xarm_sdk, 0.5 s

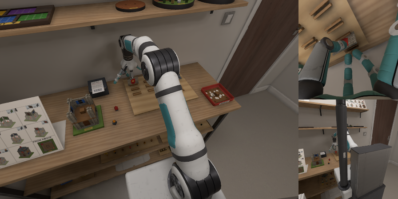R 752 66 111, 9 1 -100, 99 9 9, 19, tips 0 -18 146, 113 -36 129, 10 14 147, -10 14 146, -112 -37 129. Base. Head -18 49. Camera 18 163 717, 62 -20 -76, -30 -95 0
arm.set_servo_cartesian([751.6, 66.4, 111.4, 174.8, -0.3, 95.2])
arm.set_gripper_position(104)
arm.move_thumb(0.0, -18.0, 146.5)
arm.move_index(112.5, -36.2, 129.5)
arm.move_middle(10.2, 14.4, 146.7)
arm.move_ring(-10.2, 14.1, 146.5)
arm.move_little(-112.2, -36.6, 129.4)
base.move(0.0, 0.0, 0.0)
head.move(-17.7, 49.4)

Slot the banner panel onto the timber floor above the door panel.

arm.set_servo_cartesian([762.0, 48.3, 97.4, 174.4, -0.1, 91.7])
arm.set_gripper_position(107)
arm.move_thumb(0.0, -17.7, 146.2)
arm.move_index(111.6, -36.1, 129.7)
arm.move_middle(10.2, 14.6, 146.6)
arm.move_ring(-10.8, 14.7, 146.9)
arm.move_little(-112.5, -36.7, 129.1)
base.move(-0.2, -0.2, 0.0)
head.move(-17.5, 49.3)
